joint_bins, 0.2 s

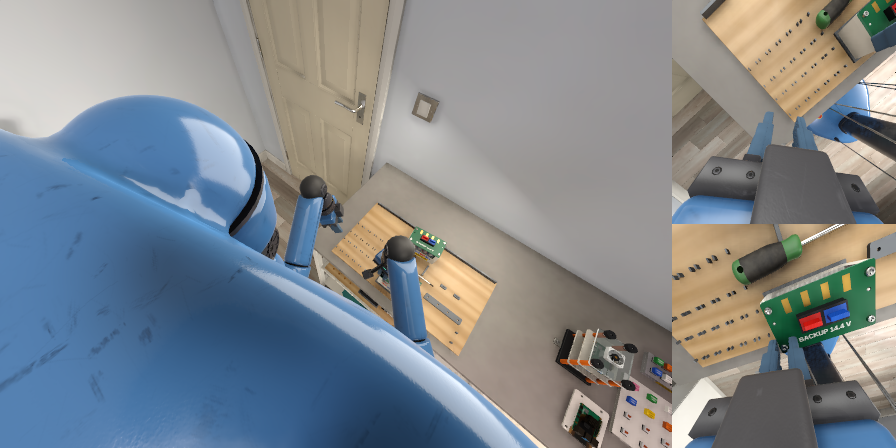R joints -45 7 98 0 -105 55, 361 65 96, 0 0 -100, -18 -98 0, 15. L joints 28 -9 124 20 -110 -72, 377 293 155, 20 -26 -95, -78 -62 0, 30. Torso joints 766. Base. Camera 79 43 874, 36 32 -88, 66 -75 0

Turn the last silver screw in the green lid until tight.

128 128 128 128 128 37 41 128 128 128 128 128 128 82 128 128 128 128
